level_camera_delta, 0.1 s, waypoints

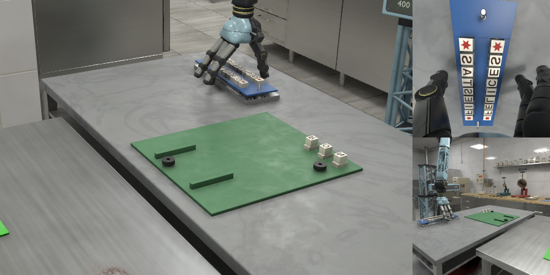R 108 662 1855, -3 100 0, -90 -2 -44, 152, tips 0 -87 177, 30 117 163, 0 89 179, -30 116 164. Camera 702, 1 42 91, 100 -2 0

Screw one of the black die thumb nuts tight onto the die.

R499500500t500498499i500505496m500502499r500508493
